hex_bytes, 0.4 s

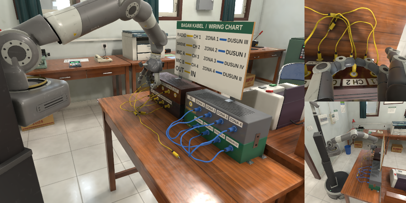R -7 371 1172, -15 99 5, -50 -12 86, 0, tips 0 -13 158, 30 95 176, 0 9 160, -30 94 176. Base. Camera 494, 0 37 93, 100 0 0

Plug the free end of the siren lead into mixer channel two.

79D80B7C680D5D9728FFF8008127FA800800800800800800800800800800800800
